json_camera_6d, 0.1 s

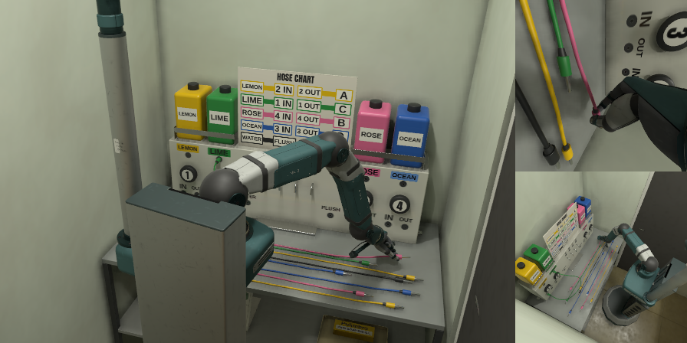R 474 289 1712, 69 70 19, 15 -39 91, 2, tips 15 35 124, 15 60 126, 6 44 65. Base. Camera 1072, 1 -89 -45
{"arm": {"position": [0.474, 0.289, 1.712], "rotation": [-0.710, 0.600, 0.368, 0.146, -0.386, 0.911], "gripper": 0.002, "thumb": [0.015, 0.035, 0.124], "index": [0.015, 0.060, 0.126], "middle": [0.006, 0.044, 0.065]}, "base": [0.000, 0.000, 0.000]}

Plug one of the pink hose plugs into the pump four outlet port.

{"arm": {"position": [0.471, 0.244, 1.691], "rotation": [-0.678, 0.688, 0.260, 0.059, -0.301, 0.952], "gripper": 0.000, "thumb": [0.016, 0.049, 0.119], "index": [0.018, 0.044, 0.120], "middle": [0.006, 0.044, 0.064]}, "base": [0.000, 0.000, 0.000]}
